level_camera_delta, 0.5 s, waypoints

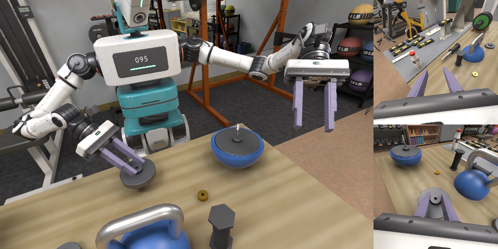R -196 428 426, 74 63 -26, -33 1 -94, 35. L 268 269 365, -27 58 -77, -94 0 33, 51. Base. Camera 506, -5 55 83, 100 9 0

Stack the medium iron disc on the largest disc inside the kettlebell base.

R613357532499494498490 L500500500500500500500 B500500500
